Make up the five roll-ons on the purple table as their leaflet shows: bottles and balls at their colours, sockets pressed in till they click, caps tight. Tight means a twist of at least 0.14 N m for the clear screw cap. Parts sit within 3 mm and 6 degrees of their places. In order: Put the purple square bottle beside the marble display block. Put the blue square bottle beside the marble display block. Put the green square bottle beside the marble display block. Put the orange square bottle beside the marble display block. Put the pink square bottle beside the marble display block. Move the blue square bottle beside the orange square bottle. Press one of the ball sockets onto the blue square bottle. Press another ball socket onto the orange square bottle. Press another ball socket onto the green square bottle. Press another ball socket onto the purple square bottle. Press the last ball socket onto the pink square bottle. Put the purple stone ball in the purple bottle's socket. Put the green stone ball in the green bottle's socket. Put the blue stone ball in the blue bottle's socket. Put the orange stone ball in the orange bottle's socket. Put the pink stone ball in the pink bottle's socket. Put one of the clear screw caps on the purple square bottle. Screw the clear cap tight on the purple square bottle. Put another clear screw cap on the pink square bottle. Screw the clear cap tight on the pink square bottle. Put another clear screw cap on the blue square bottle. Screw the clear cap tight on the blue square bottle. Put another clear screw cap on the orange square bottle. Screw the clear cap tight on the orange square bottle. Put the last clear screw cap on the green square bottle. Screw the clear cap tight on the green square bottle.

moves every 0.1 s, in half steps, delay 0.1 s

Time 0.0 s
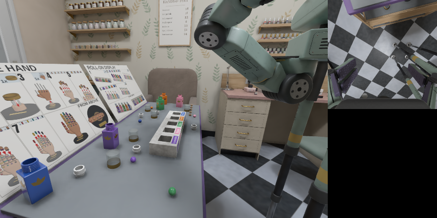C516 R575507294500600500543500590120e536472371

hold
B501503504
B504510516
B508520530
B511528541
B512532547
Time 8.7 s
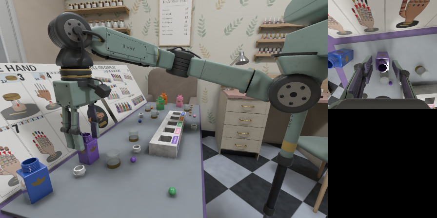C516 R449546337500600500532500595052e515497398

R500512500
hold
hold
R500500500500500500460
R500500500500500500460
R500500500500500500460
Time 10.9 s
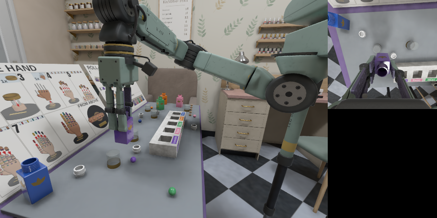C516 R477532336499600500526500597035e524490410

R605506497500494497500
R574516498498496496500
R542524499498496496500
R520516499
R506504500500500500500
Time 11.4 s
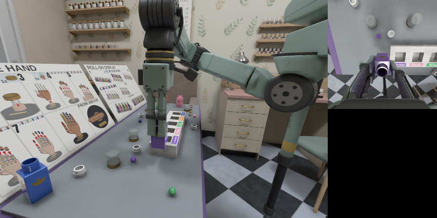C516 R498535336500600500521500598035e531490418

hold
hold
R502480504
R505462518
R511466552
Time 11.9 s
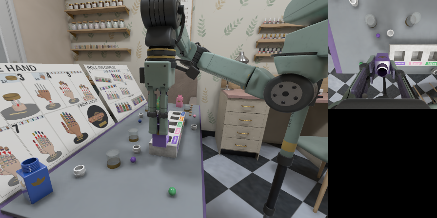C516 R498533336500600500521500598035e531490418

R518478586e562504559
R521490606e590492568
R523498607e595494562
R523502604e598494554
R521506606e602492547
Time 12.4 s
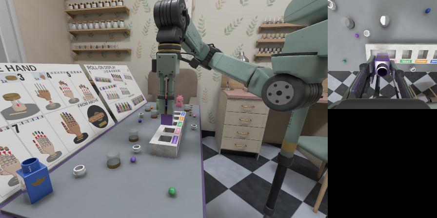C516 R504529364499600499521501598035e556489436

R523508604e596504541
R523510604e599500533
R521514606e594506526
R521516597e580518520
R515522569e553522514
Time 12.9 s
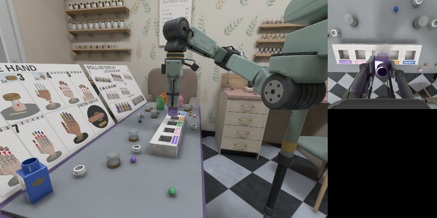C516 R510532393500600499521501598035e582491445

R508524541e533508506
R502516516e514494500
R500504503e504494498
Re499498499
hold
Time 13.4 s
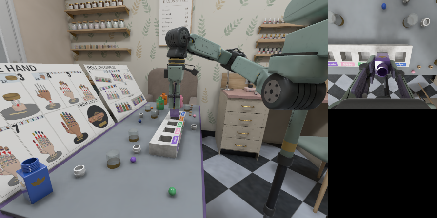C516 R512536398500600500521500598035e587492445

R499496499
R500482494
R497470483
R489474451
R482484420
R479494406e431464474
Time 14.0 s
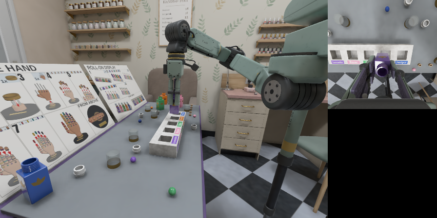C516 R510531393500600500522500598035e583488444

R479500400e426466468
R479504400e424470464
R479506403e416496467
R479510403e407514464
R481514410e417506460
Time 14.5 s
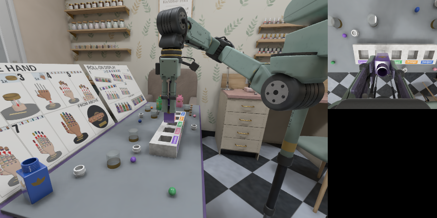C516 R504531366500600501521499598035e561481435

R487520435
R493522463
R498514487
hold
hold
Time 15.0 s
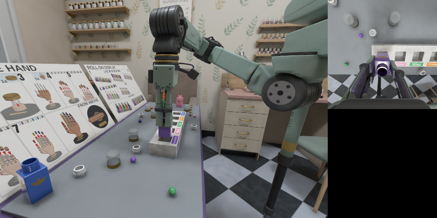C516 R501536351500600500521500598035e548482428

hold
hold
R500520500
R500538500
R499540501
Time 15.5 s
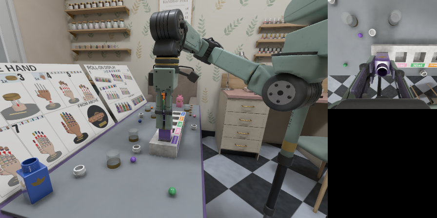C516 R501539351500600500521500598035e547483429

R500532500
R500516500
R500504500
hold
hold
R500500500500500500512
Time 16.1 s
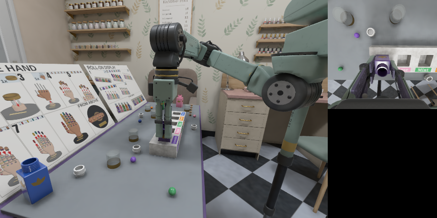C516 R501544351500600500521500598035e547486430

hold
hold
hold
hold
hold
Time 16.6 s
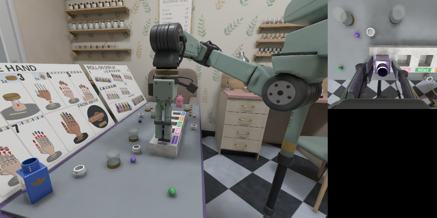C516 R501544351500600500521500598047e547486430

R500490500500500500505
R500470500
R490448493500502500500
R473434482500504500500
R451438467500506500500e455484457
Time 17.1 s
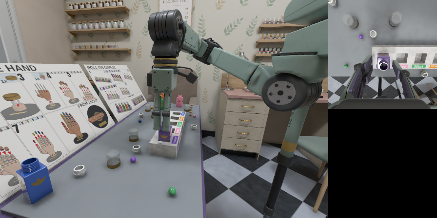C516 R500536350500600500522500597052e547483428

R429456452500508500500e430504443
R419478446501510499500e427504434
R415490442500512500500
R415496442500512503500
R413500440500510503500
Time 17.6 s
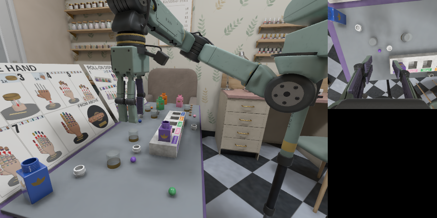C516 R479527337501600500531500595052e530481413

R412504442501510501500
R412508442500510500500
R412512442500512503500
R412516442500512503500
R414520443500510503500
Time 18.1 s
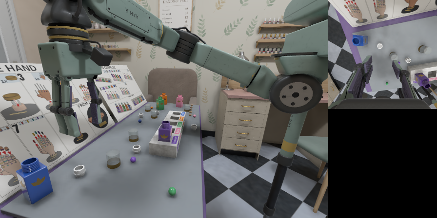C516 R455528321501600500541499591052e515483389

R416526443499510504500
R429530452500508503500
R451530467500506503500e488512434
R473524482
hold
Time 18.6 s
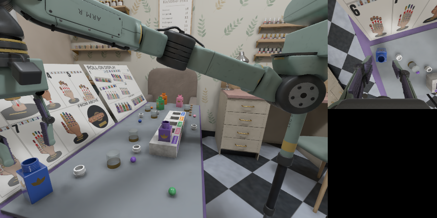C516 R438535309501600500547500588052e508489364

hold
R499502501
hold
hold
R501514501
R501530501
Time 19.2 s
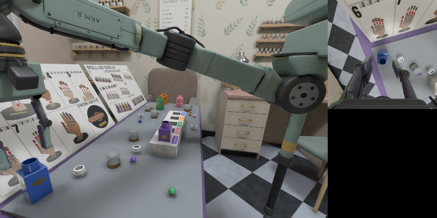C516 R437535309500600500547500588052e508489363

R501546501
R500552500
R500542500
R500528500
R500512500
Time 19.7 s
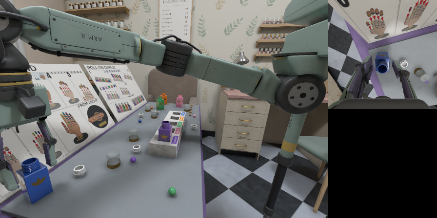C516 R437546309500600500547500588052e507494366

R500504500
hold
R500500500500500500460
R500500500500500500460
R500500500500500500460
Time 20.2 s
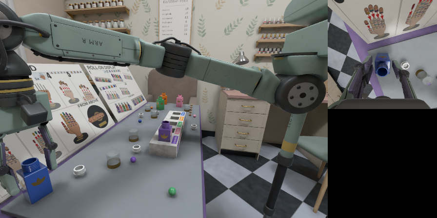C516 R437548309500600500547500588046e506495367

R500500500500500500460
R500500500500500500462
hold
hold
hold
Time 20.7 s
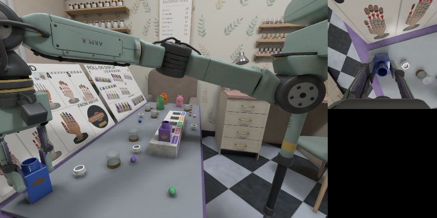C516 R437548309500600500547500588035e506495367

R504482501
R511464505
R537456516500496500500
R564460528500492500500
R582468539500488500500
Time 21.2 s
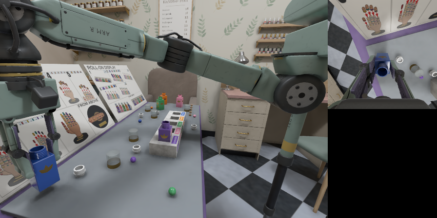C516 R445540312499600500545500589035e509489376

R586476540500488497500
R587480539500488497500
R589484540500488497500
R589486540500488497500
R592488540501488496500e536500567
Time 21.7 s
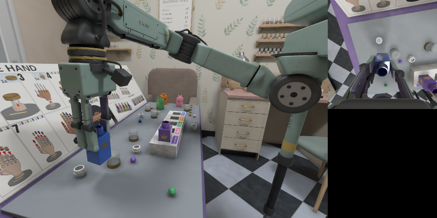C516 R469535323499600500534501594035e520482399

R590490539501488496500e532518566
R589494540500488497500e536516564
R586496540500488497500
R583498537500490497500
R560508527500492497500
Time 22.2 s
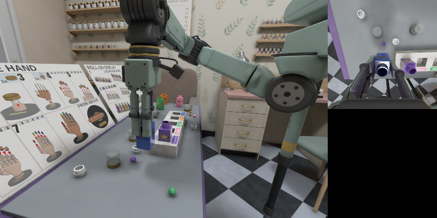C516 R493533334499600500524500597035e531484415

R533516515
R511514505
hold
hold
hold
R501518501
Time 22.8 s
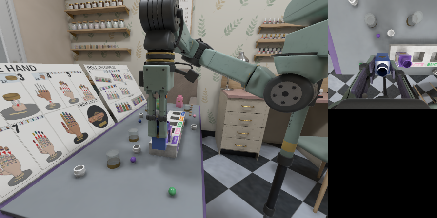C516 R498536336500600500522500598035e533486418

R501536501
R500540500
R500532500
R500518500
hold
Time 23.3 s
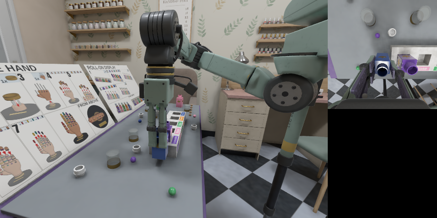C516 R498543336500600500522500598035e532489419

hold
R501500499500500500512
hold
R500500500
hold
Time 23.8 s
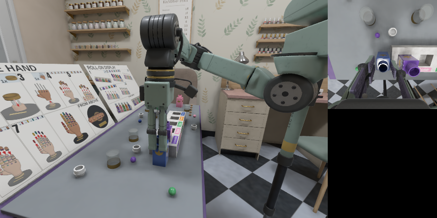C516 R498544336500600500522500598046e532490419

R500496500500500500505
R500478500
R499458504
R498442526500504500500
R499438551500508500500
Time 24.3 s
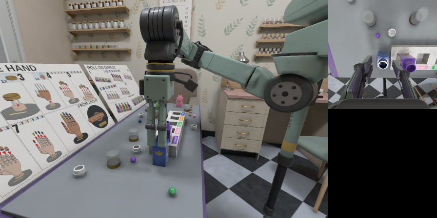C516 R498539336500600500522500598052e533488419

R499454576500514500500
R498476595500516500500
R496486606501518499500
R496490606501518499500
R496494606501518501500
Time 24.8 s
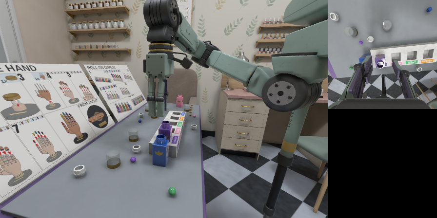C516 R497528358500600499534501594052e547487431

R496498606501518501500e568506536
R496500606501520499500e567500531
R497500608501520499500e571482521
R496500606501518499500e567482517
R496500603501518501500
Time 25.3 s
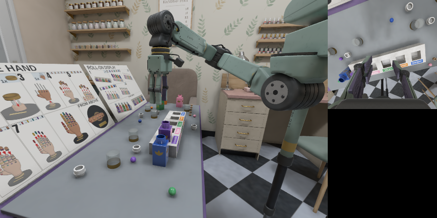C516 R496528387500600499551501586052e567488440

R496502606501518501500
R497504605501518499500
R496506606501518499500
R496506606501518501500
R496506606501520501500
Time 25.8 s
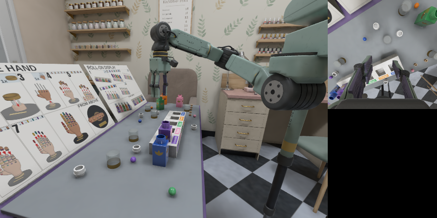C516 R495529420500600499566501575052e580491444

R496508606503520500500e517500502
R496512603503518500500e515478495
R496512606503518500500e510480495
R496512603501518501500e500498500
R494518596501516501500
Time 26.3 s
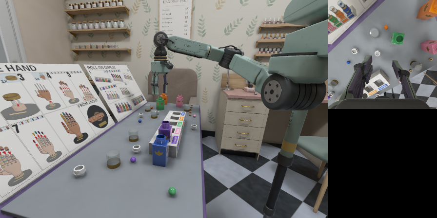C516 R495531446501600500577500563052e583489444

R496520571501512501500
R497520547503508500500
R498512523503504500500
R497504506
hold
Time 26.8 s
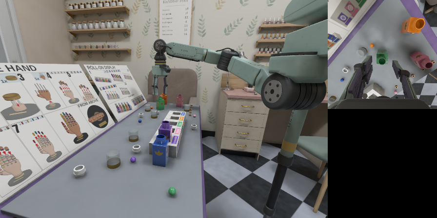C516 R494535464500600500583500555052e581492445

hold
R500514497500502500500
R501530496
R500546497
R500552497
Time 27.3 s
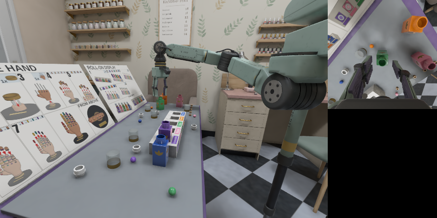C516 R494539463500600500584500554052e582493445

R501540499
R500526500
R500512500
hold
hold
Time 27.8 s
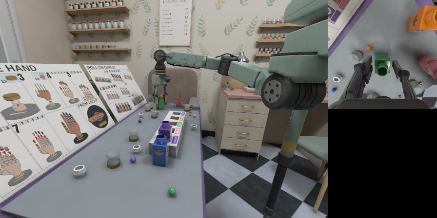C516 R495548463500600500584500554052e583498447

R500500500500500500460
R500500500500500500460
R500500500500500500460
R500500500500500500460
R500500500500500500460
hold
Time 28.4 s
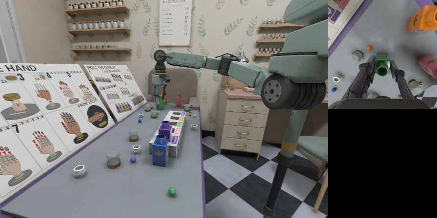C516 R495548463500600500584500554035e583498447

hold
hold
hold
hold
R500480497
R501460487500496500500
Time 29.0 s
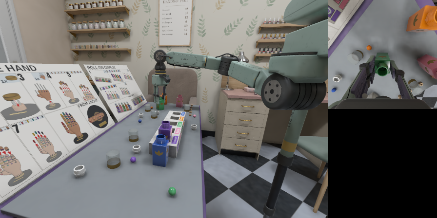C516 R495548463500600500584500554035e583498447

R507452457500488500500
R514456427500480500500
R516464408500474500500
R518474402499472499500
R520482398499472499500
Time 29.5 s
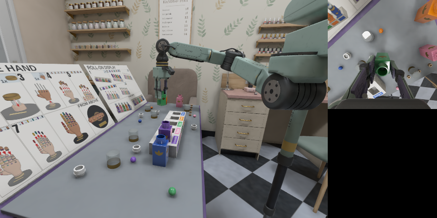C516 R497537446500600501574500568035e586492445

R518486399499472499500
R518488399499472499500
R518490396497472500500
R518492396497472500500
R518494396499470499500
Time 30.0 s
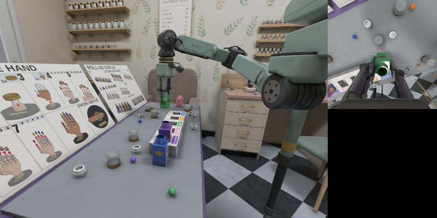C516 R502533418499600501553500585035e587489445

R518496399499470499500e476490494
R517498398499472499500e467488491
R518500399499472499500e464490491
R516504405499474499500e462492491
R512512432497482500500
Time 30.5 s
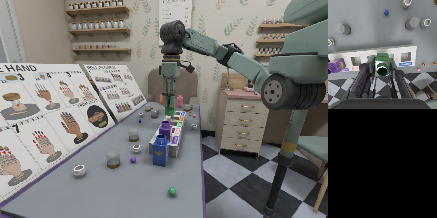C516 R507533388500600501526499596035e578486442

R506518462497490500500
R502514483
R500506494500498500500
hold
hold
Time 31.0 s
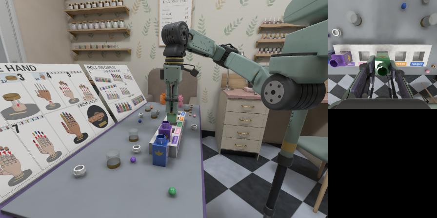C516 R508536382500600500522500598035e575487442

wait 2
R500518500
R500536500
R500538500
R500532500
R500518500
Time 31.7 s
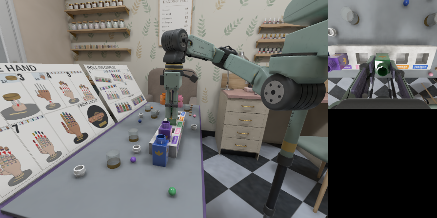C516 R508542383500600500522500598035e575490443

hold
hold
hold
hold
R500500500500500500512
hold
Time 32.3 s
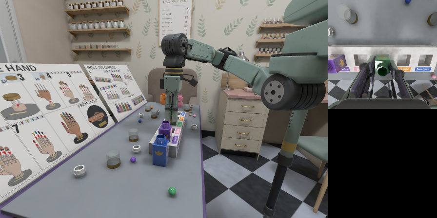C516 R508544383500600500522500598035e575491443

hold
hold
R500490500500500500505
R500470500
R499450510500502500500
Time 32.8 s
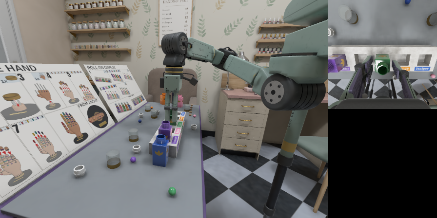C516 R508541383500600500522500598052e575490443

R498434526500506500500
R493436551500514500500
R489458578500520500500e537486502
R487478595499524499500e541496506
R487488601500526500500
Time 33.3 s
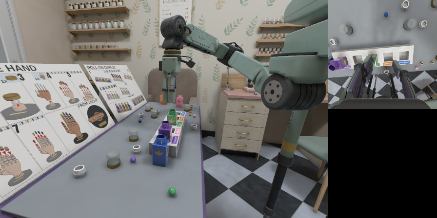C516 R507528396500600500533500594052e581486443

R486496602500526500500
R487500601501526499500
R486504602503528500500
R486506599503526500500
R486506602503526500500
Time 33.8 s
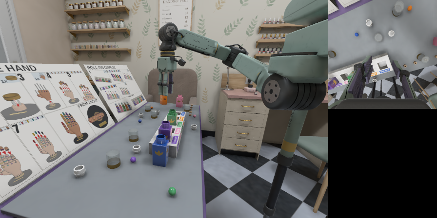C516 R503527424500600499556500583052e588488444

R486508602501526501500
R486510602501526501500
R486512599503526500500
R484514601503526500500
R484516601501526501500
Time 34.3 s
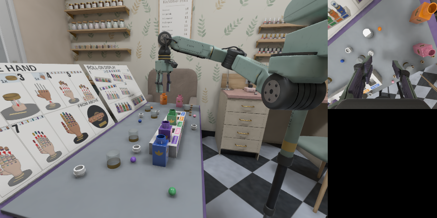C516 R500530452501600499575500567052e587490445

R486516599501526501500
R486518597503526500500
R485518580504520501500
R489518558504516501500
R494512536503510500500
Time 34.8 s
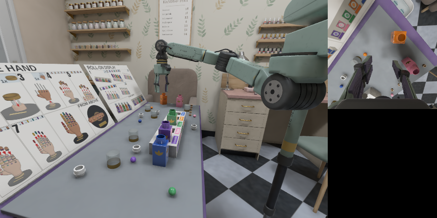C516 R496534477500600499587500549052e579493445

hold
R499502501501500501500
hold
hold
R496484502
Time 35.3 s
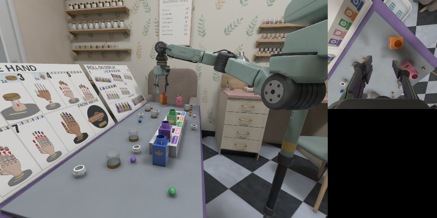C516 R496535480500600500589500546052e577494445

R495468506
R491456519
R484454532
R481466532
R485480527
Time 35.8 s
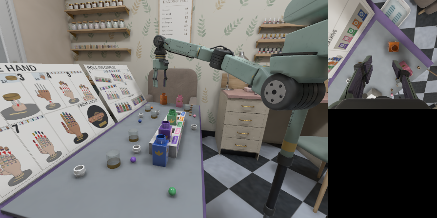C516 R493526485500600499589500546052e570490442

R492490517
hold
hold
hold
hold
